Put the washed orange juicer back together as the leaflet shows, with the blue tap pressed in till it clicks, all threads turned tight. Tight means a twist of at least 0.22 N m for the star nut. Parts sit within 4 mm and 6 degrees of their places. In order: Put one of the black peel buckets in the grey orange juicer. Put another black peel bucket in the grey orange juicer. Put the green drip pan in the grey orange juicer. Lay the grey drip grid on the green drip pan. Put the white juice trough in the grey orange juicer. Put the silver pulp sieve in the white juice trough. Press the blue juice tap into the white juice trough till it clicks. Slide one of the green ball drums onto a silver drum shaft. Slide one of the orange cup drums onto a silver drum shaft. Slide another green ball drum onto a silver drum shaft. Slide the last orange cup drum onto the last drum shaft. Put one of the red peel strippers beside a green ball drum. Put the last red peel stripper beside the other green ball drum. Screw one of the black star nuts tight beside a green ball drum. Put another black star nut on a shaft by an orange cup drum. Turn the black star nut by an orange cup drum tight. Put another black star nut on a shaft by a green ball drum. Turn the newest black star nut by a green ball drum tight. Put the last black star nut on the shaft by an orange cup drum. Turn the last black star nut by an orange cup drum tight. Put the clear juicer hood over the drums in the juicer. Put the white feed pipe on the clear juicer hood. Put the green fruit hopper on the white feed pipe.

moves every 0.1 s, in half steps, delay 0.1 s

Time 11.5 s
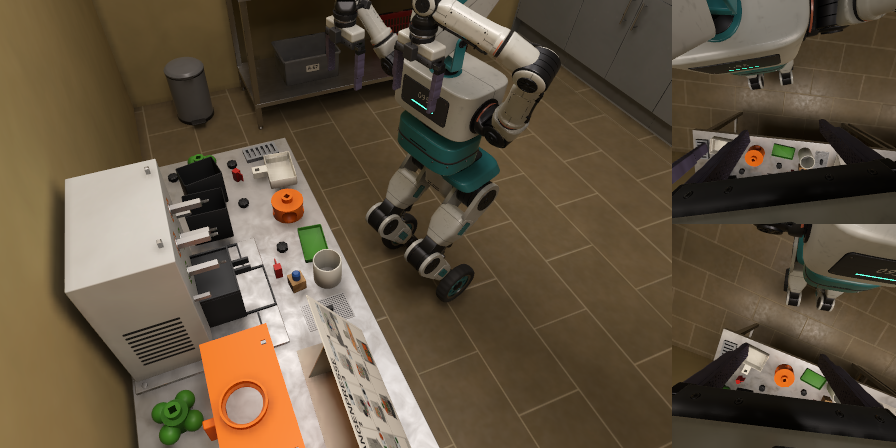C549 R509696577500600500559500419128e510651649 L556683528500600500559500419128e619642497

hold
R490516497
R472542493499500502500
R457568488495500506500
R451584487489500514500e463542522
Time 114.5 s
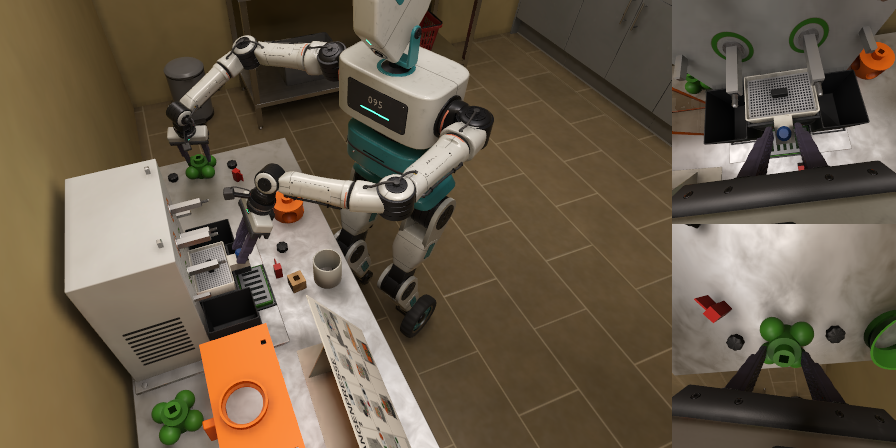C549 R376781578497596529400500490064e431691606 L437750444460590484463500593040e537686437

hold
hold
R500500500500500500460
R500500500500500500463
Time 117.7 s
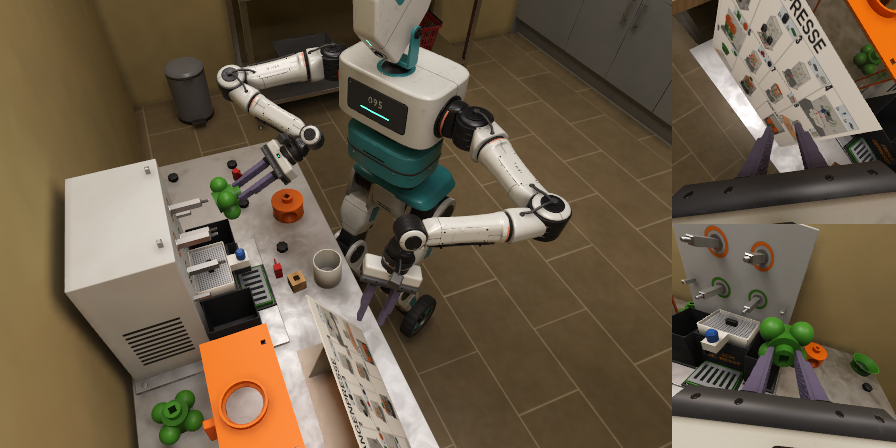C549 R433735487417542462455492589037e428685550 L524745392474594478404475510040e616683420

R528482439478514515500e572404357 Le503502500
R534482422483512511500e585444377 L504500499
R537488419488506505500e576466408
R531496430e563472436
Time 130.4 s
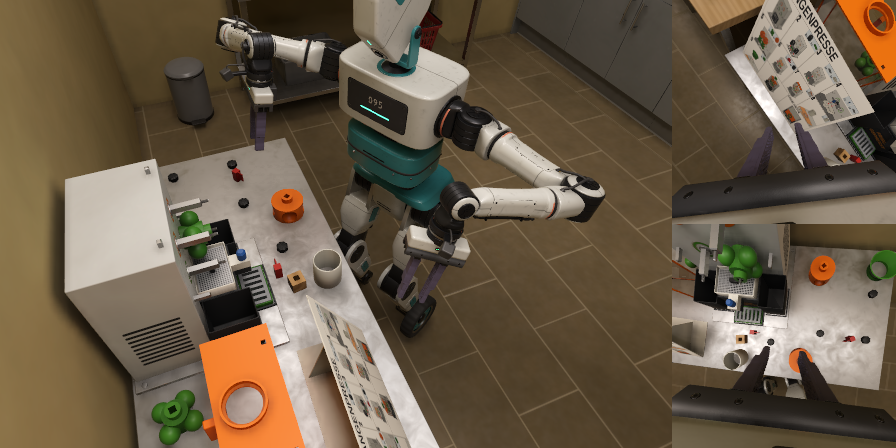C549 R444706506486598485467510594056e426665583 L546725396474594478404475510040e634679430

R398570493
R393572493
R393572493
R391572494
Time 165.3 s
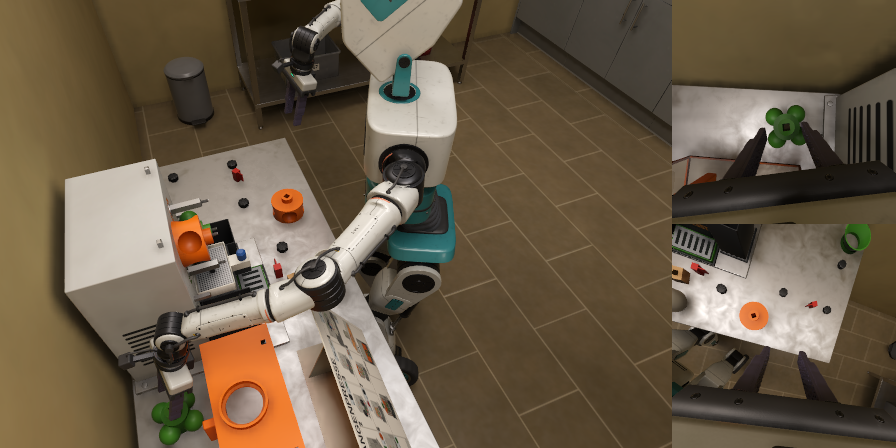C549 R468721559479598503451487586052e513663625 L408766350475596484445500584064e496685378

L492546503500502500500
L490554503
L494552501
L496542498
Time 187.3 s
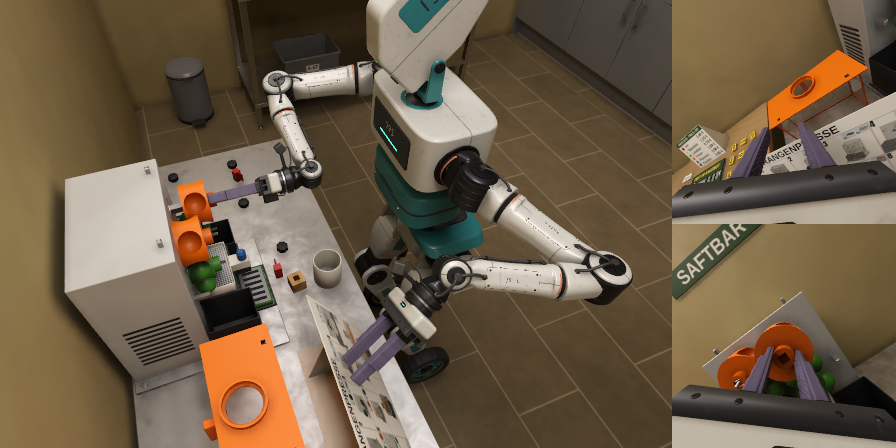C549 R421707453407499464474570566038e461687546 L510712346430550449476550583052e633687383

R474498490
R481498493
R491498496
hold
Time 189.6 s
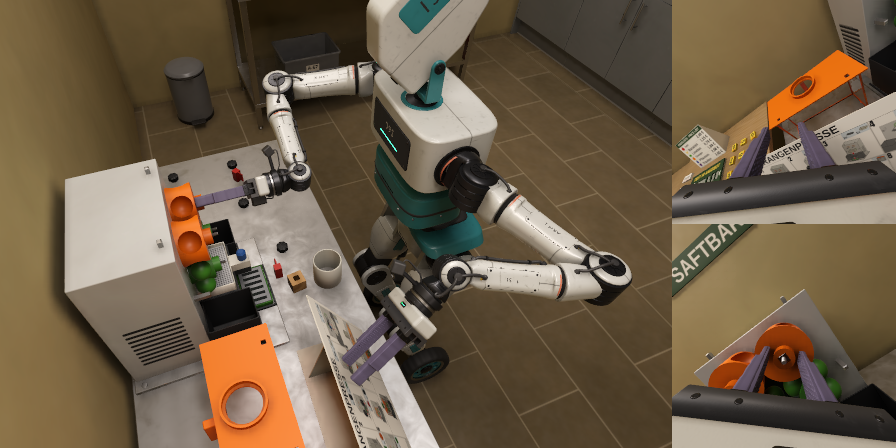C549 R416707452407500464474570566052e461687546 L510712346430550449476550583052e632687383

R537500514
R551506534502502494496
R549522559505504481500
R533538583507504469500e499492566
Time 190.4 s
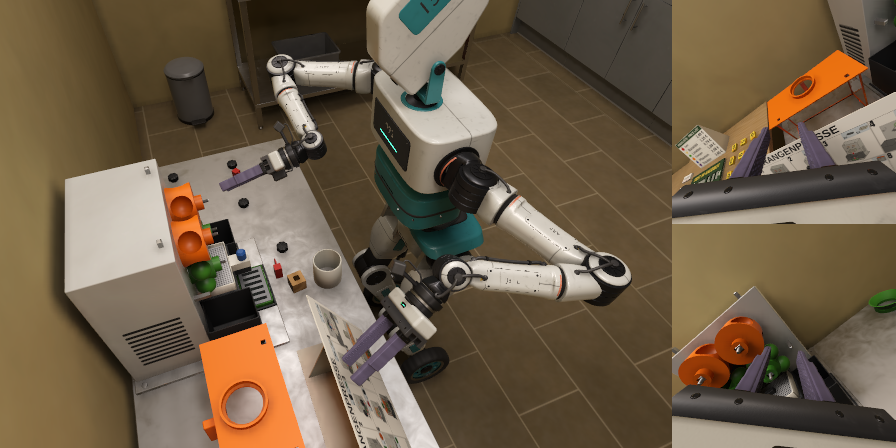C549 R426721484412536470503568573048e464685575 L510712346429550449476550583052e632687383

R485566620510508455500
R481564619510506455500
R481564619510506457500
R480564616510506457500
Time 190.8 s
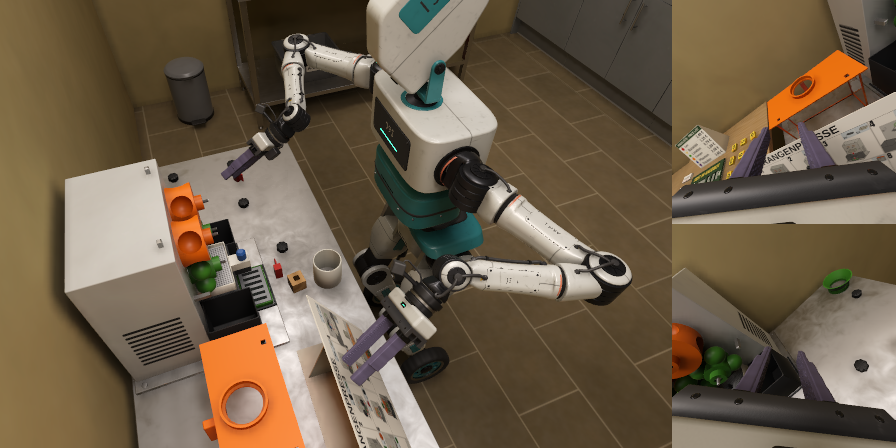C549 R422735510428566478528557577048e476682599 L510712346430550449476550583052e633687383

R480566616512506456500
R480566616512508456500
R480566616510508457500
R479566614510506457500
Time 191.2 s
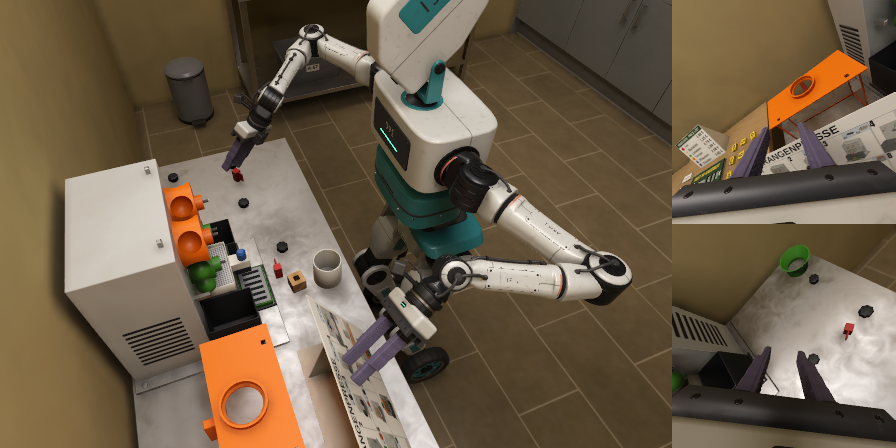C549 R418749535452587487548538579048e485682610 L510712346430550449476550583052e633687383

R479568612510506455500e498498499
R482568606512506457500e485500488
R483564598510504461500e475506476
R486560582509504465500
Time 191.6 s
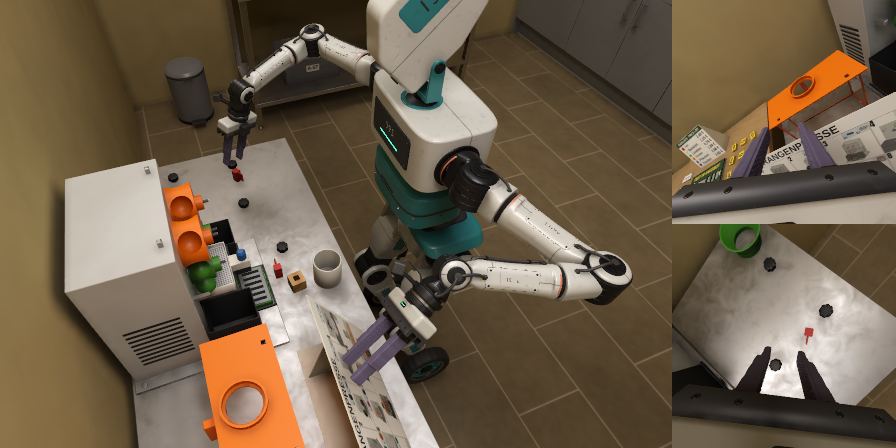C549 R413764559482598495560515579048e483682608 L510712346430550449476550583052e633687383

R489552564508504473500
R492542544507504481500
R495530524504502489500
R498518510502502494500
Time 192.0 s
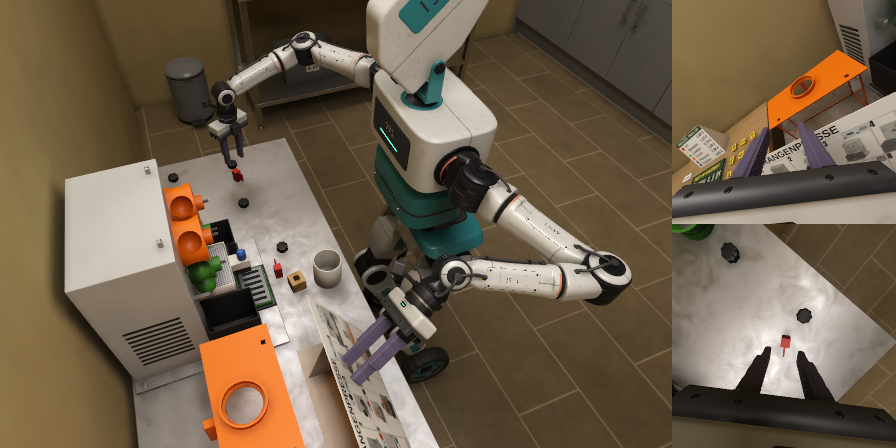C549 R412774569499600499563501577048e478686601 L510712346430550449476550583052e633686383

hold
R499502502
hold
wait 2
R496528500500498500500
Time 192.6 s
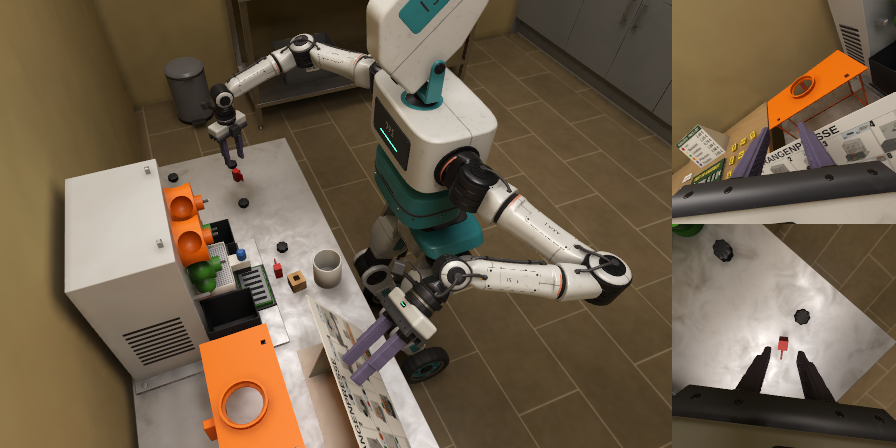C549 R411775569499600500564501577048e477686600 L510712346430550449476550583052e632686383

R493556502
R492566499501498498500
R494562500
R498554499
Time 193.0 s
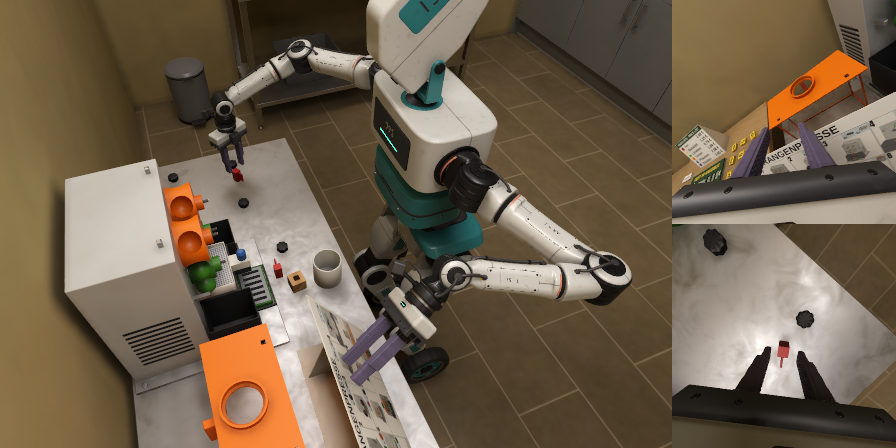C549 R410784570500600500563500578048e475690597 L510712346430550449476550583052e632687383

R499542502
R499522502
R500506500
hold
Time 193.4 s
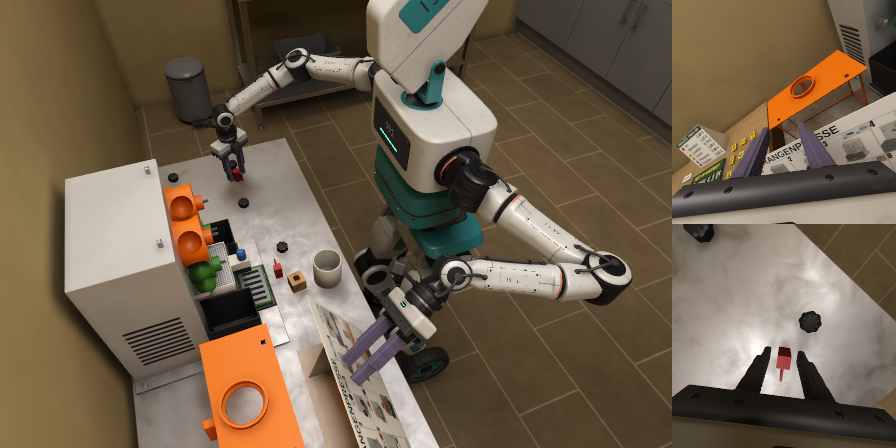C549 R410794570501600500563500578048e474695594 L510712346430550449476550583052e632686383

R500500500500500500460
R500500500500500500460
R500500500500500500460
hold
R500500500500500500461
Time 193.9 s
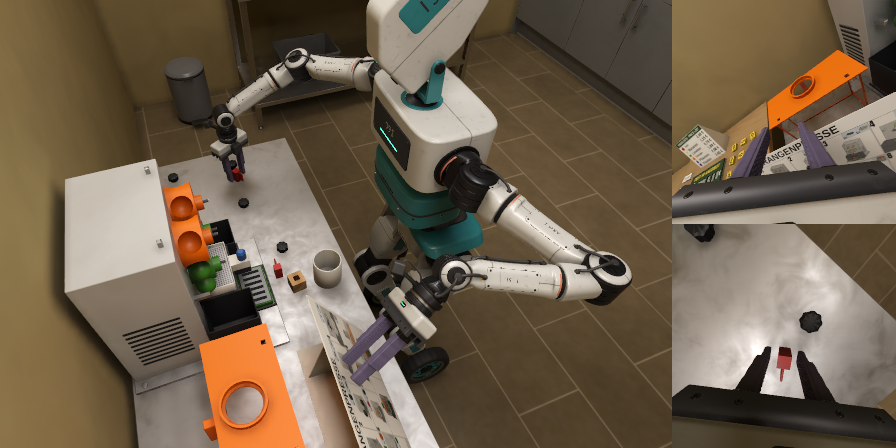C549 R410794570500600500563500578029e474695594 L510712346430550449476550583052e632686383

R500500500
Re500494500
hold
hold
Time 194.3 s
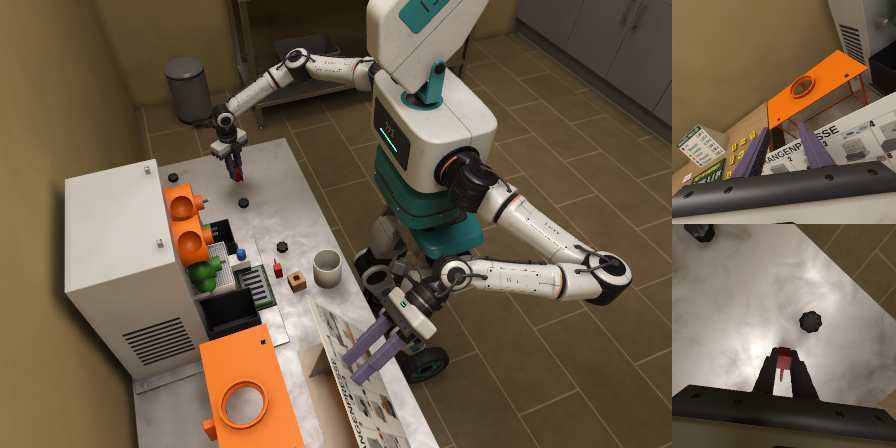C549 R410794570500600500563500578021e474694594 L510712346430550449476550583052e632687383

R500500500
hold
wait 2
R500476489496502505500
R499450474491504512500
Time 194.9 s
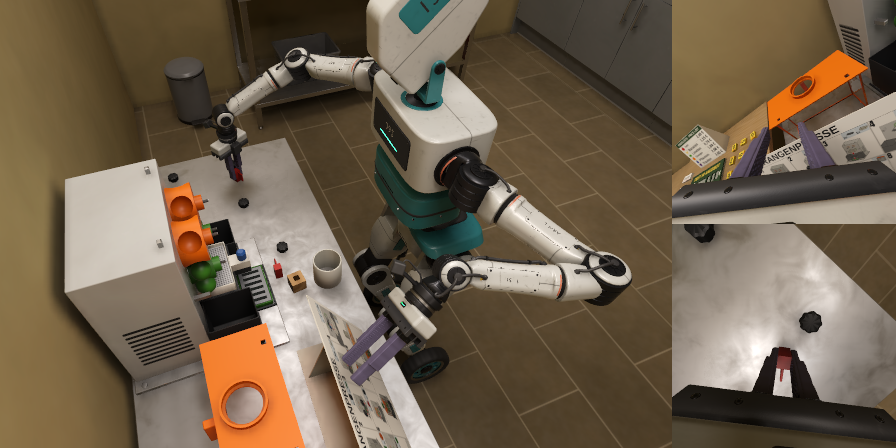C549 R410792569499600499563501578021e474693595 L510712346430550449476550583052e632687383

R499434446483506523500
R501428417475510533500
R504426399470514540500
R505428389467514541500e540482543
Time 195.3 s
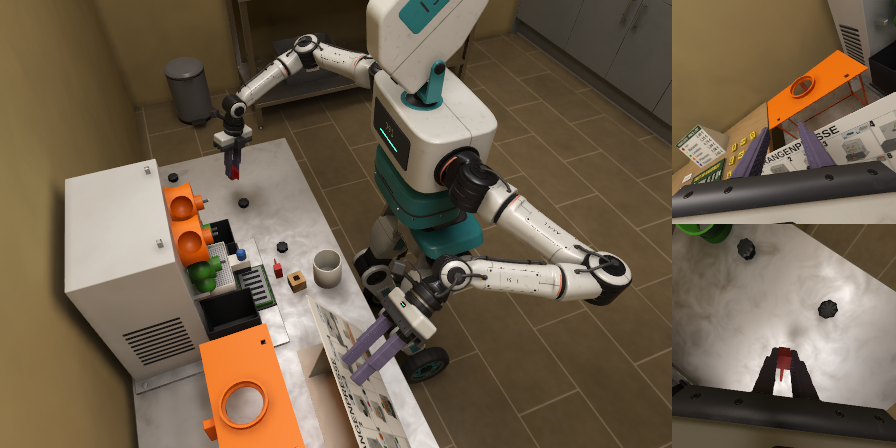C549 R410776553475595484565529570021e483688607 L510712346430550449476550583052e632687383

R508430381467514543500e528490528
R511434380467514543500e516500515
R510440382467512541500
R508442381467512541500
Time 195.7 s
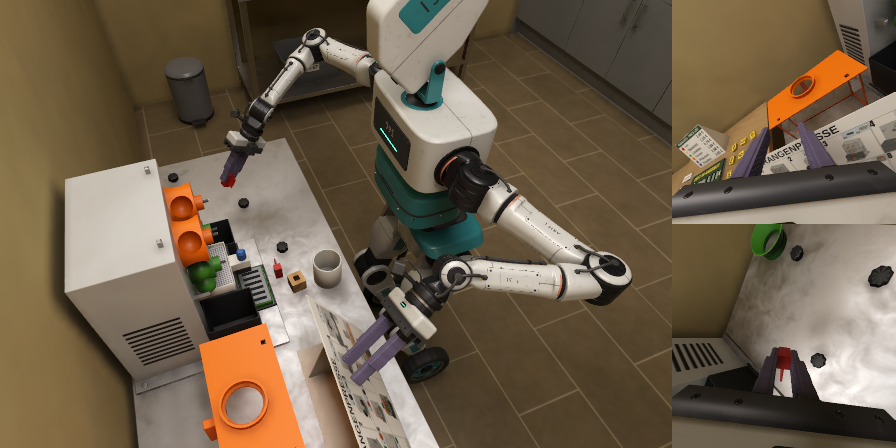C549 R412762527444576467556564553021e487688611 L510712346430550449476550583052e632686383

R506442381469514544500
R504438380468514546500
R501436379466514545500
R497438382466514545500
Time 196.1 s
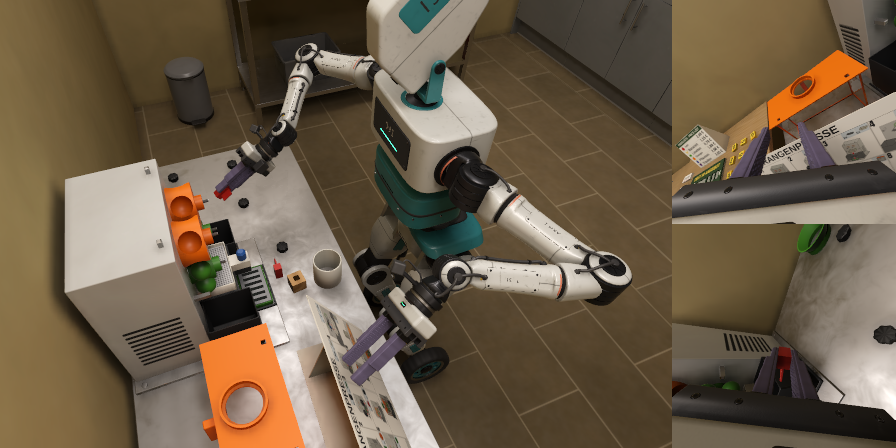C549 R413749501420545460535589530021e479700600 L510712346430550449476550583052e632686383

R495442389467514543500e464578401
R493446399470512540500
R493454416477510532500
R492462437482508525500
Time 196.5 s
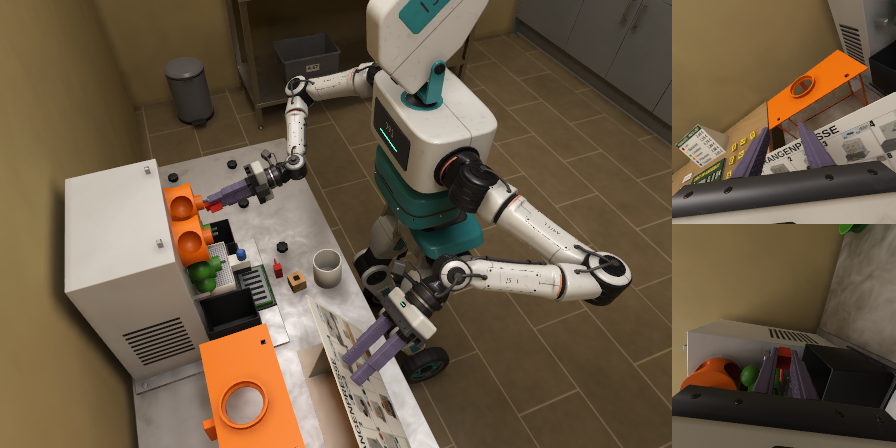C549 R412738479408511462510599507021e473716578 L510712346430550449476550583052e632687383

R492474459489504519500
R496486475494502511500
R499492487496500505500
hold
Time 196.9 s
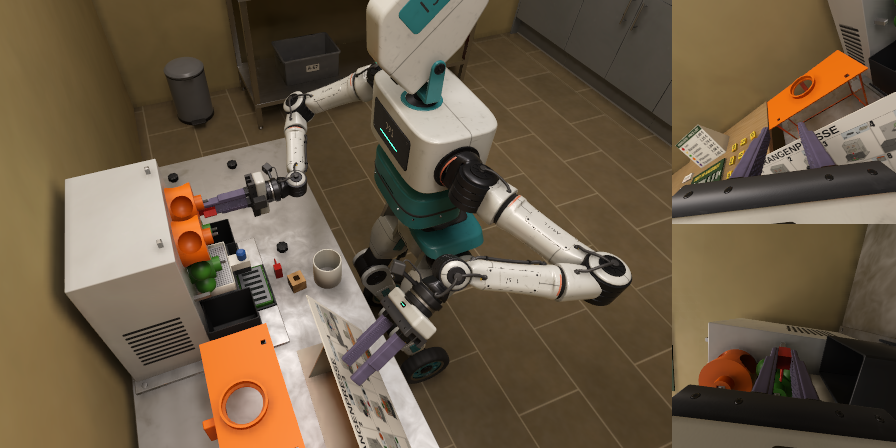C549 R411734472407500464500600500021e473719570 L510712346430550449476550583052e632687383

hold
hold
hold
R484502496
R469502491500498500500
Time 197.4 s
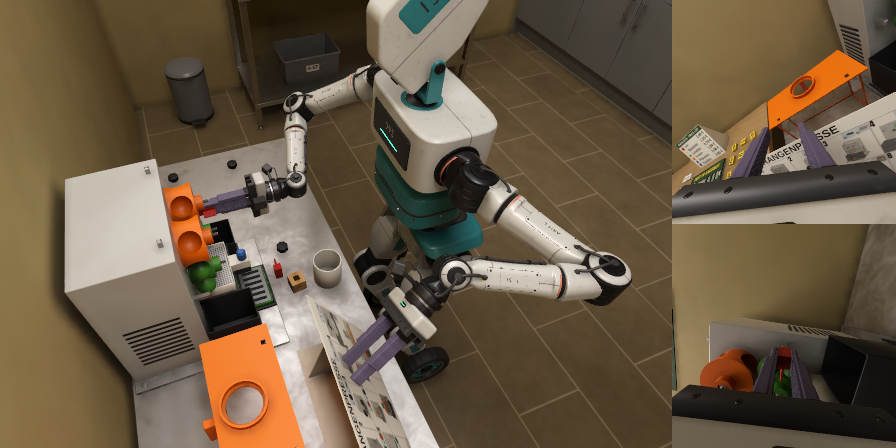C549 R410734472407500464500600500021e473719570 L510712346430550449476550583052e632687383

R468502488
R476500491e493490491
R487502495
hold
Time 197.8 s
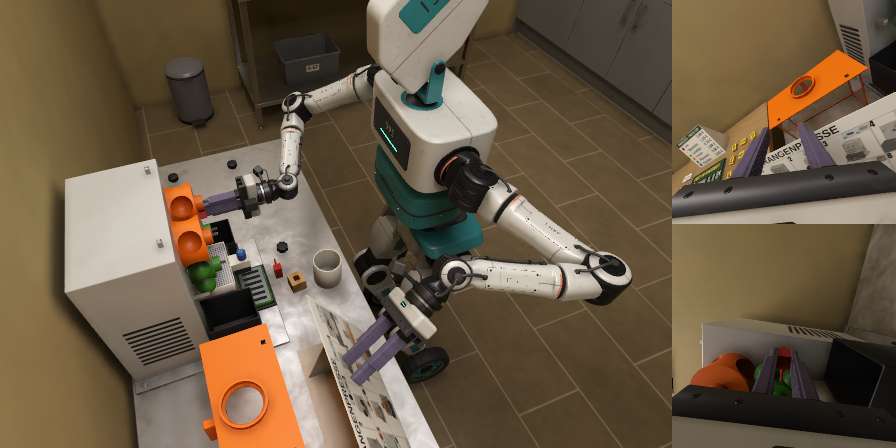C549 R404734470407500463500600500021e472718568 L510712346430550449476550583052e632687383

hold
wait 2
R487502495
R474502490
R472502489
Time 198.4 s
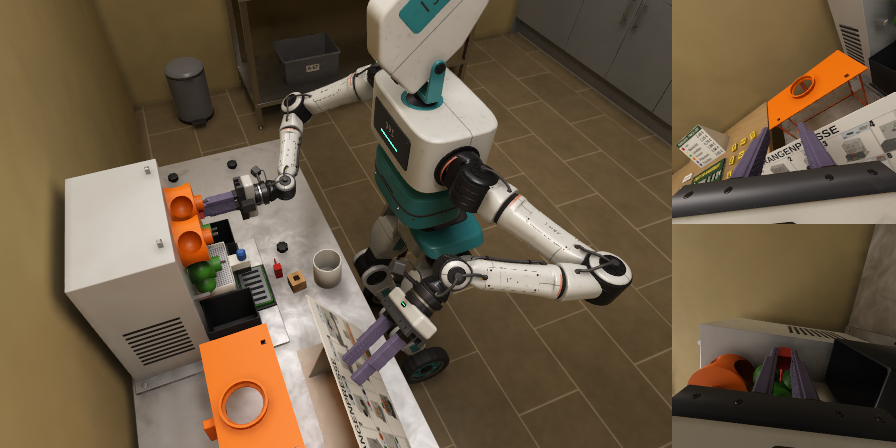C549 R402734469407499463500600500021e471718567 L510712346430550449476550583052e633687383

R476502491
R479502492
R483502494
R489502496
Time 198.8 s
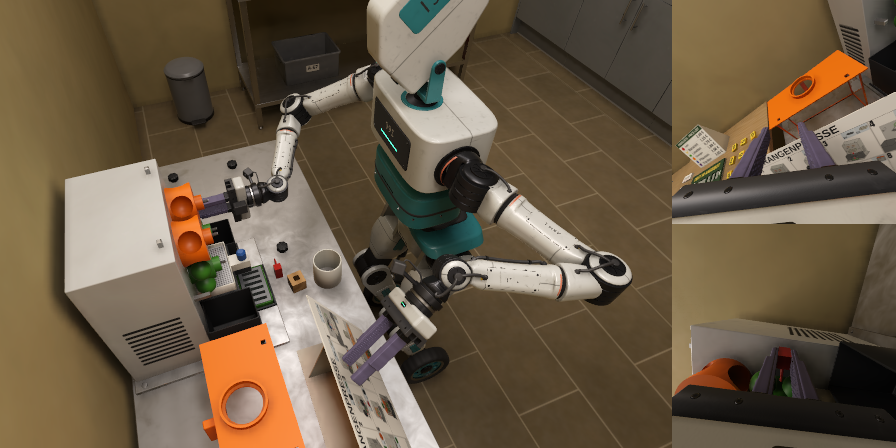C549 R397734467407500463500600500021e471717565 L510712346430550449476550583052e632687383

hold
hold
R498502499
hold
hold
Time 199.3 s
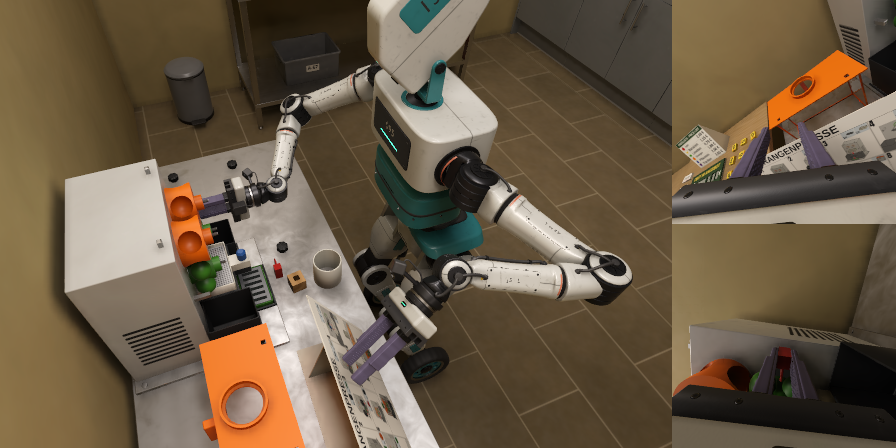C549 R397734467407500463500600500021e471717565 L510712346430550449476550583052e632687383

hold
R500500500
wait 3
R498500499500500500515
hold
hold
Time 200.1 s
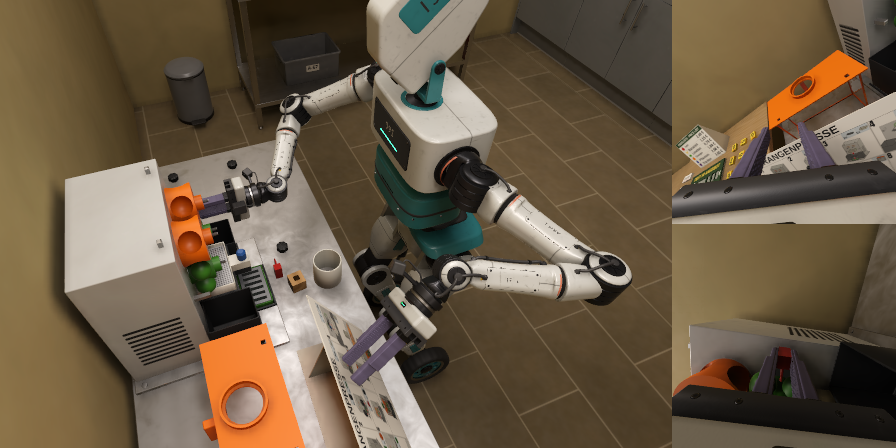C549 R397734467407500463500600500021e471717565 L510712346430550449476550583052e632687383

hold
R500500500
R519500507
R543500516
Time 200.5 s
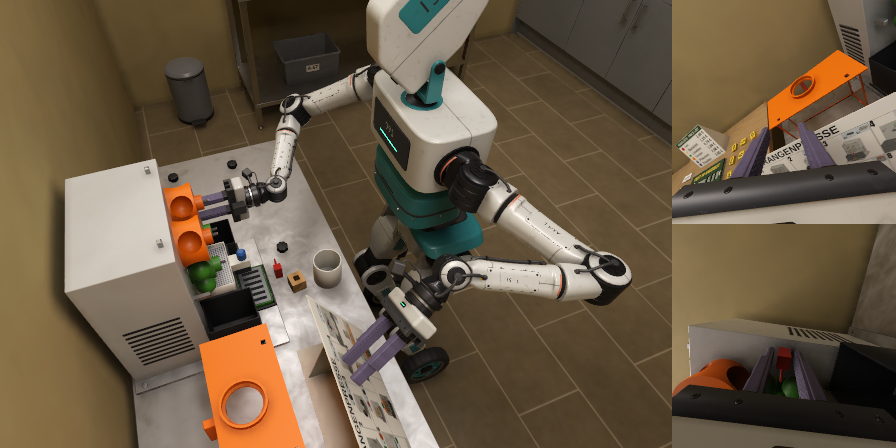C549 R397734467407500463500600500036e471717565 L510712346430550449476550583052e632687383

R555504518500500494500
R555512512504498484500
R558522500507494469500e497486518
R562536493509492454500e491476514
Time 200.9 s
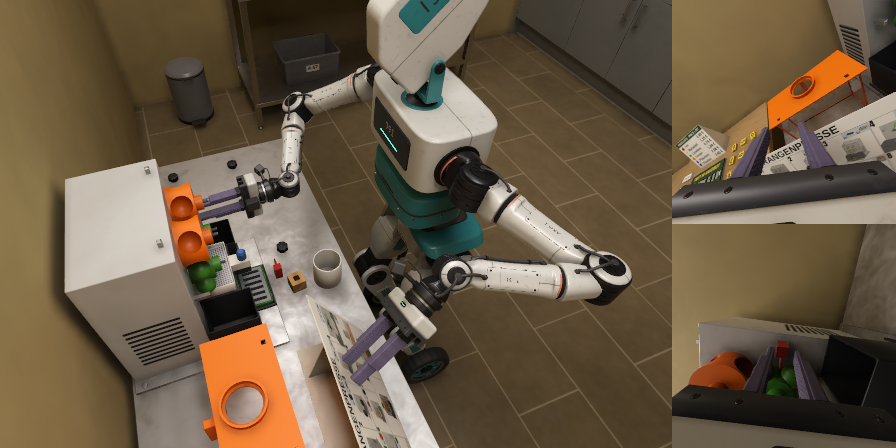C549 R409736470408509461509600502036e472717571 L510712346430550449476550583052e632686383

R566542488510490446500
R570548485514490441500
R572550484514490441500
R574552485512490440500
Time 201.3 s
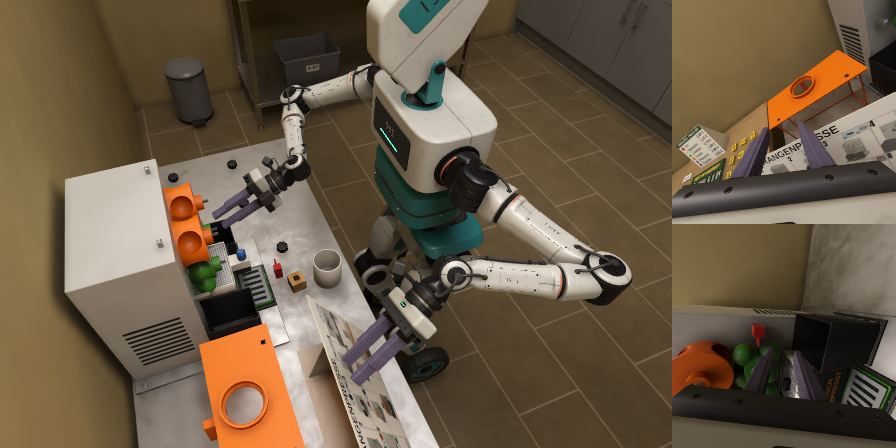C549 R422744468420543458543590510036e470713571 L510712346430550449476550583052e632687383

R573554487512490440500
R573556487514488439500
R573558489514488439500
R570558490512490440500
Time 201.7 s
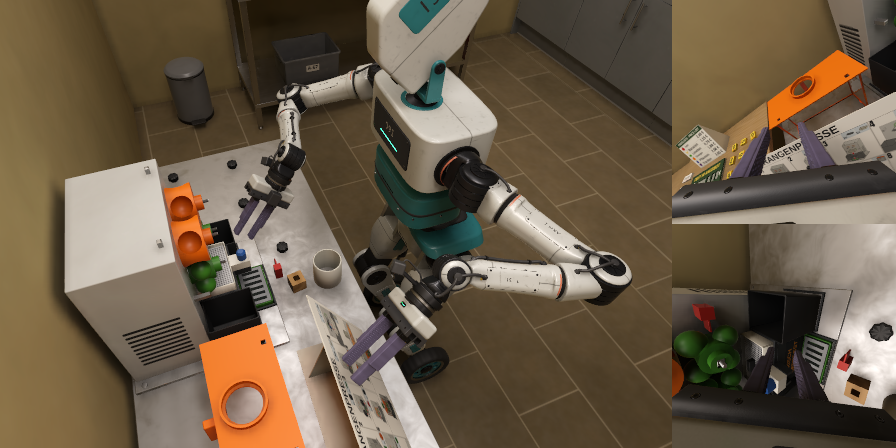C549 R440757465455580459579557524036e467710566 L510712346430550449476550583052e632687383

R566556490511490442500
R559554492511490447500
R547546494509492454500
R536538496507494464500e501506475
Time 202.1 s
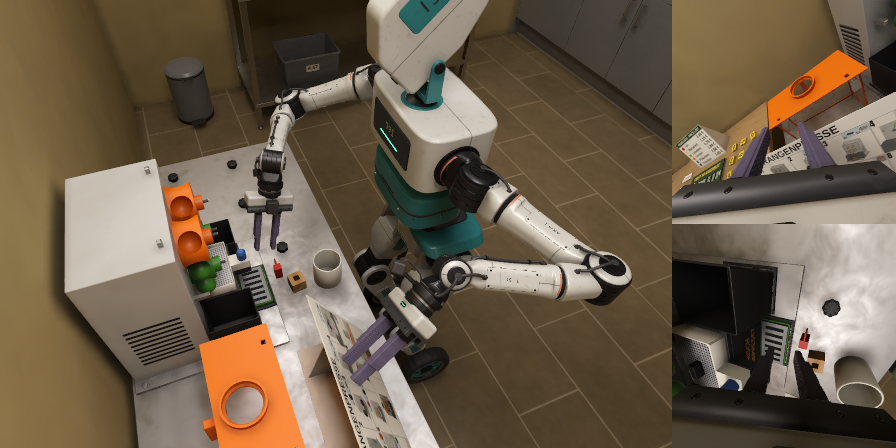C549 R453769463495593465592518534036e467712560 L510712346430550449476550583052e632687383

R524528498505496474500
R515516499504498484500
R508510501501498492500
hold
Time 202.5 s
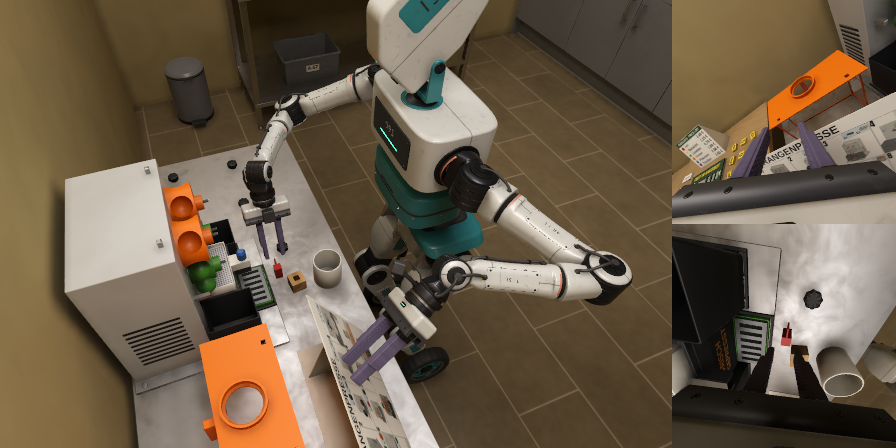C549 R458774462512594468593501537036e468713557 L510712346430550449476550583052e632686383

hold
R500504500
R501528498
R504554495502498501500
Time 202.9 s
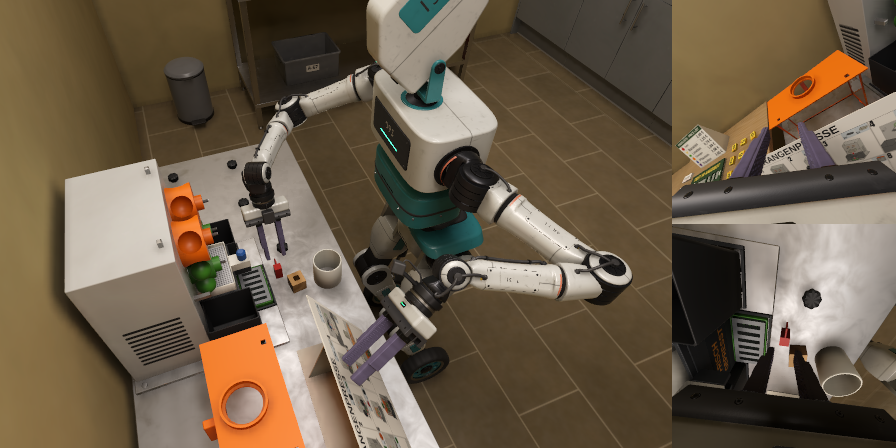C549 R458775462512594468593501537036e468714557 L510712346430550449476550583052e633686383

R505566493
R505564493500498500500
R504552495
R501540496
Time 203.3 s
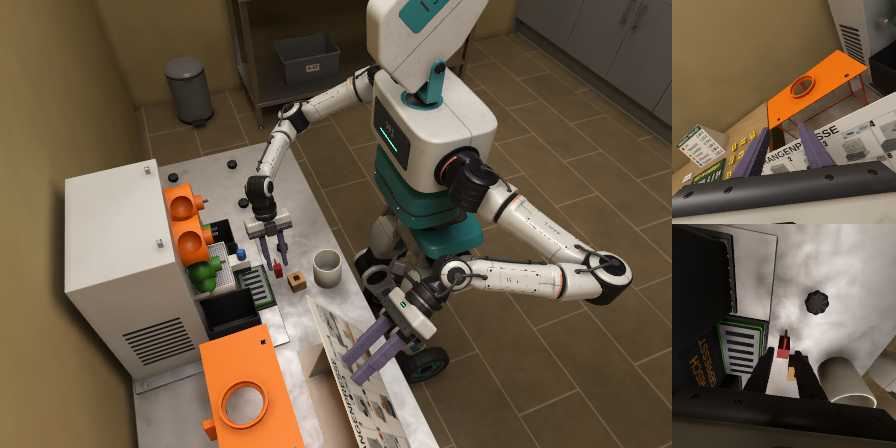C549 R459788461513594469592500539036e470718554 L510712346430550449476550583052e633686383

R501522496
hold
R500500500
R500500500500500500464
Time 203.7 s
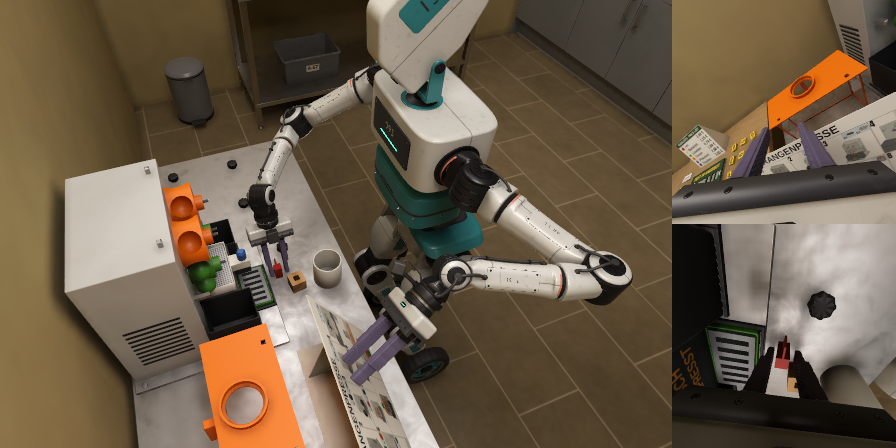C549 R460793460513594469592500539036e472721553 L510712346430550449476550583052e633686383

hold
hold
hold
hold
hold
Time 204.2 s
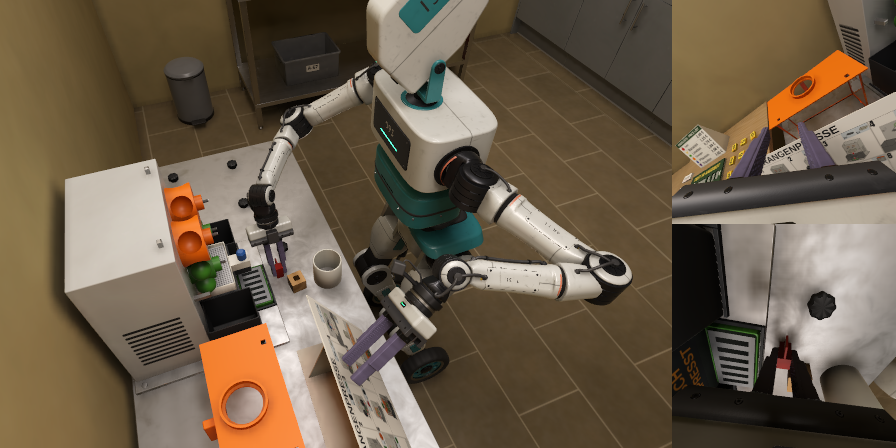C549 R460793460513594469592500539021e472721553 L510712346430550449476550583052e633686383

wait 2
R499474497498500506500
R497444490494500515500
R494424481488500532500
R494414470483500545500
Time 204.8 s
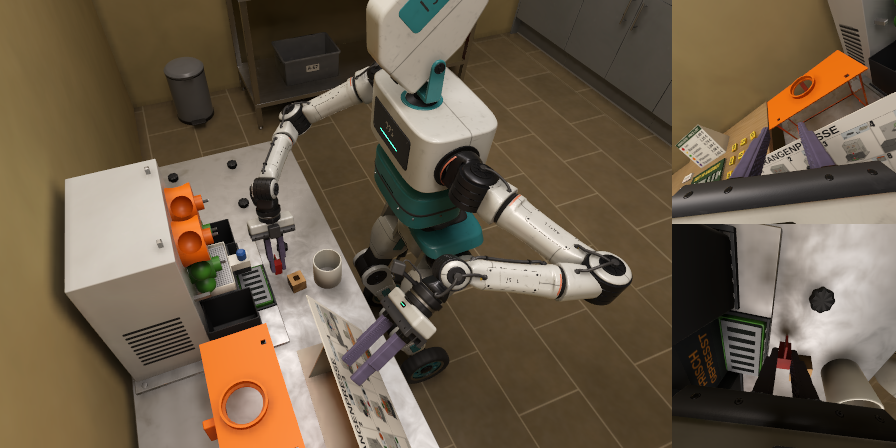C549 R459785459505594466592509539021e471719555 L510712346430550449476550583052e633686383

R493404457479500552500
R490400447478500554500
R490402434477500555500e492490469
R486408424476500557500e497496452
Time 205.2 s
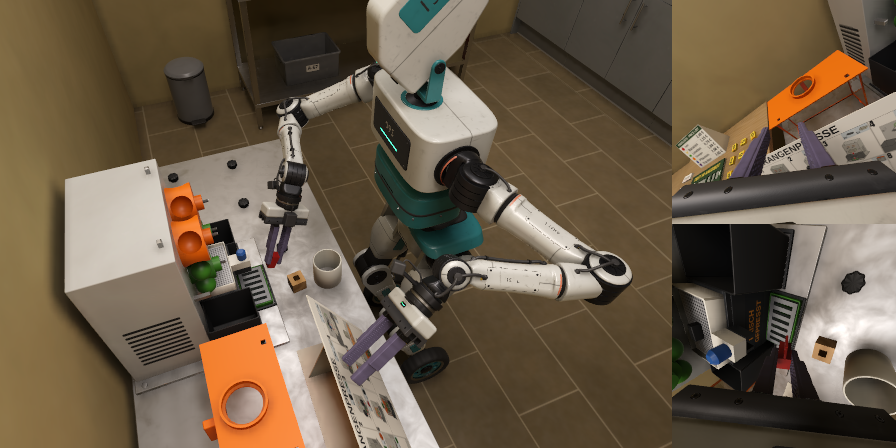C549 R457761447465579450577555533021e468715555 L510712346430550449476550583052e633686383

R481420414476502557500e504506437
R476428405475502557500
R464440401476500557500
R457450403476500557500
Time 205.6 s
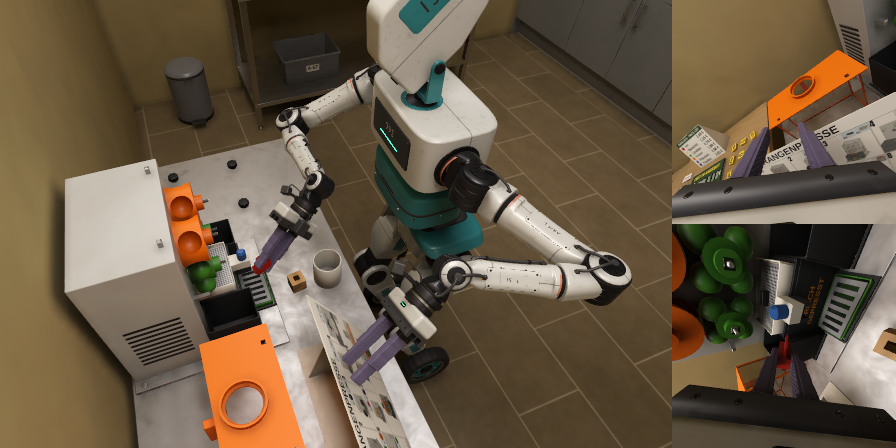C549 R452746427437548439547586519021e471716539 L510712346430550449476550583052e632687383

R452458412477500555500
R450464422479500550500
R455470438483500541500e519504454
R463478456488500532500
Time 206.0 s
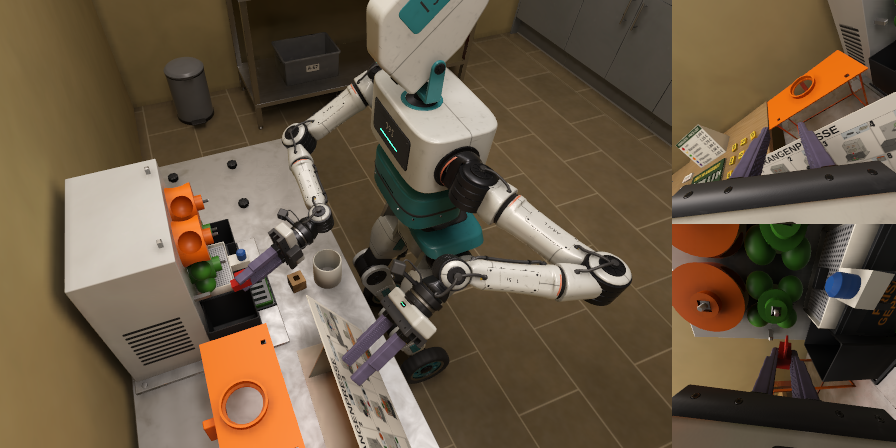C549 R442737409426512434512599504021e476719526 L510712346430550449476550583052e632687383

R471484474493500523500
R481492487497500514500
R491498495
hold
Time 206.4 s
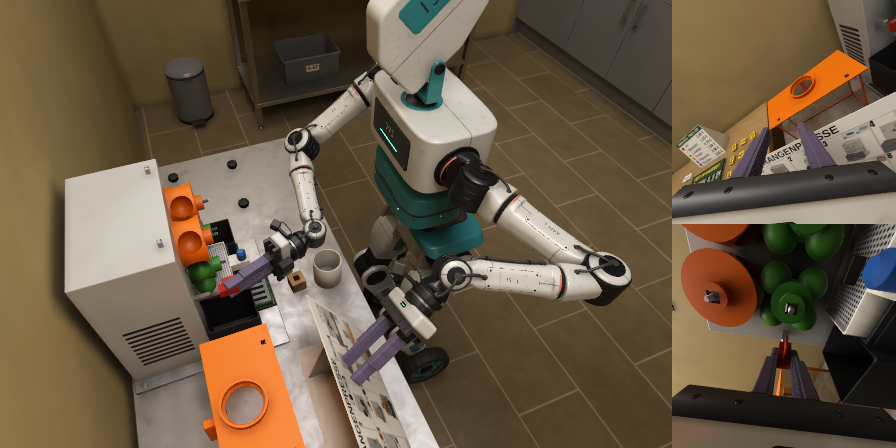C549 R438734405425500434500600500021e478719523 L510712346430550449476550583052e632687383

R500500500500500500500
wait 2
R482500496
R470498489499502502500
R471496487
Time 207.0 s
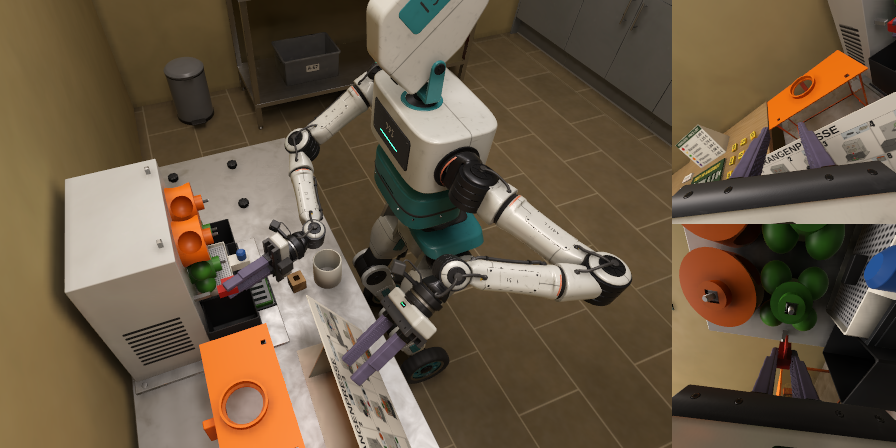C549 R436734405425500434500600500021e478719522 L510712346430550449476550583052e632687383

R478498492
R486500497
hold
hold
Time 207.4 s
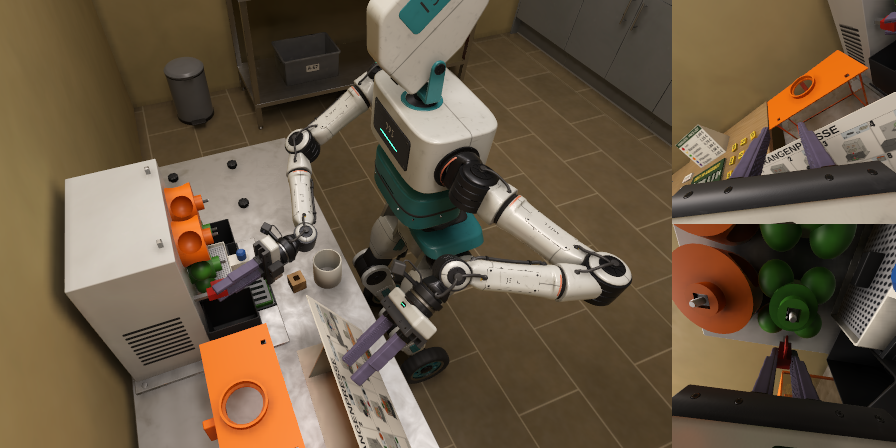C549 R432734402425499434499600500021e478718520 L510712346430550449476550583052e632687383

hold
R484500496
R471500491
R471500491
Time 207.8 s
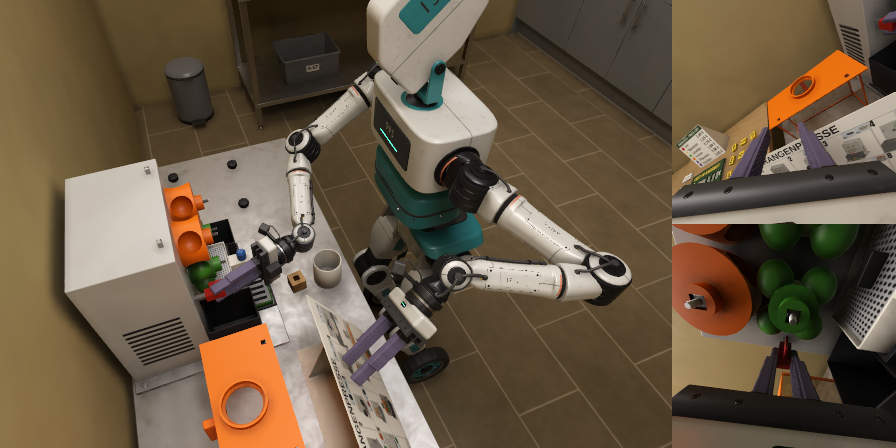C549 R429734401425499434499600500021e478717519 L510712346430550449476550583052e632687383

R475500493
R479500494
R481500495
R488500498
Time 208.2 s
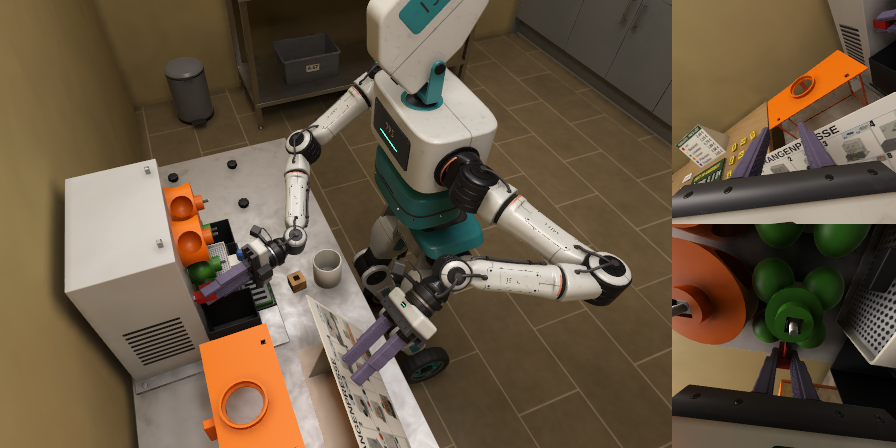C549 R425734400425500434499600500021e479717517 L510712346430550449476550583052e632687383

hold
hold
R500500500500500500500
hold
hold
hold
R498500499500500500515
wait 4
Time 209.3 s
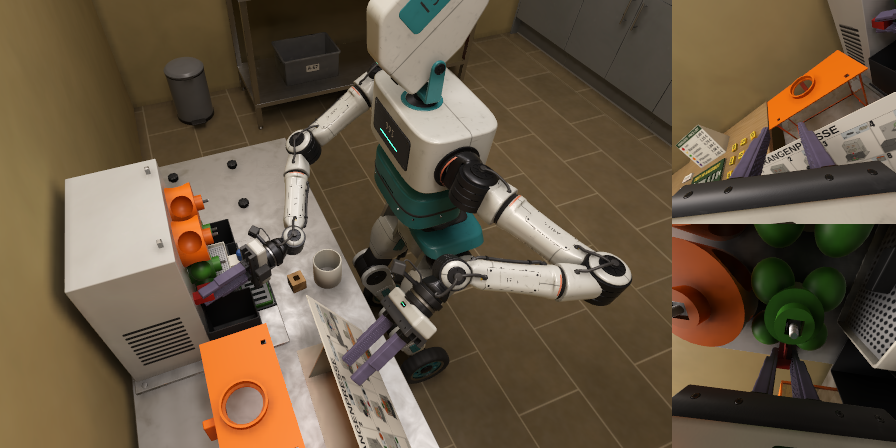C549 R424734400425500434499600500025e479716517 L510712346430550449476550583052e632687383

hold
R511500506
R529502526
R544502542501502496500
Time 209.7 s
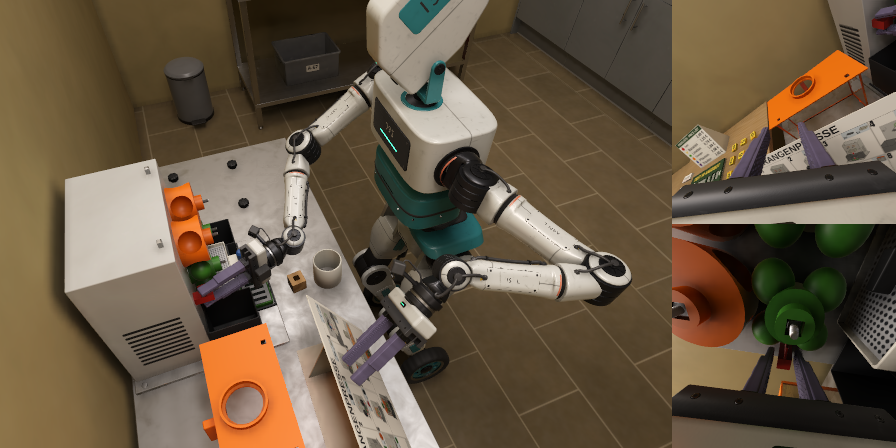C549 R425734400425500434499600500036e479716518 L510712346430550449476550583052e632687383

R550500555505504487500
R551504568512508474522e477498551
R551512587519514460500e474490552
R551522604523516449500e478492554
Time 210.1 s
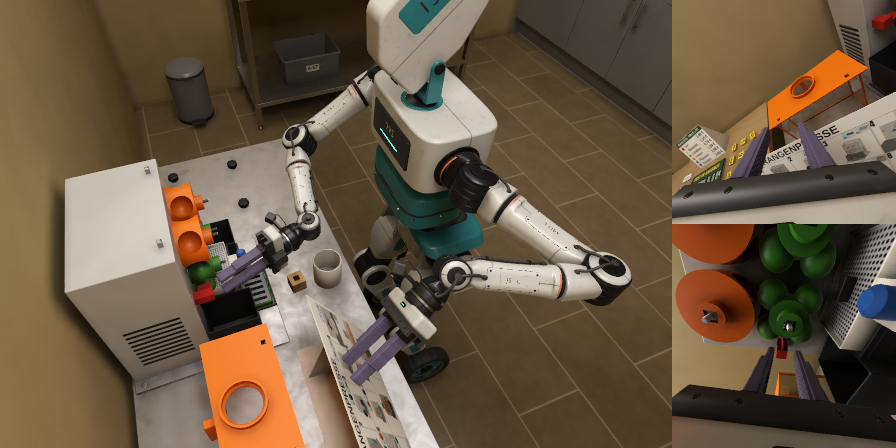C549 R436735414423515438514599506036e473718531 L510712346430550449476550583052e632687383

R548534616525516445500e482494553
R542542621527518446500
R535550622527518446500
R534556621527518444500
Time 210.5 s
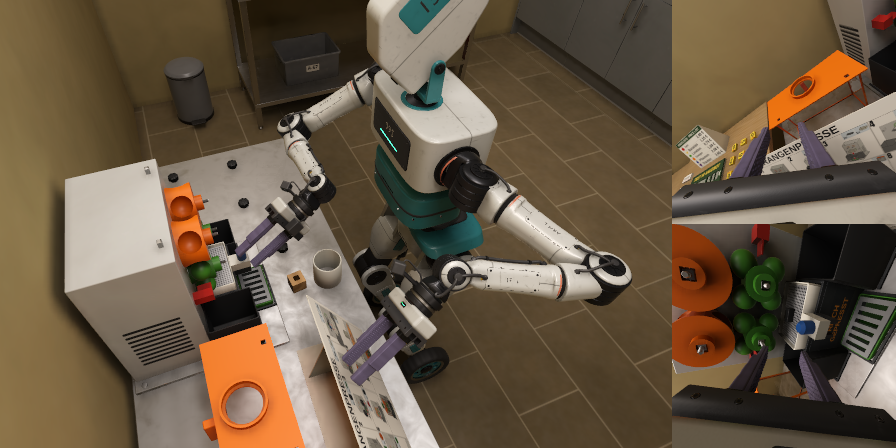C549 R446742439430555453552583519058e470717543 L510712346430550449476550583052e633687383

R532564621527518444500
R529570616525518443500
R529578611525518443500
R528582602527518446500
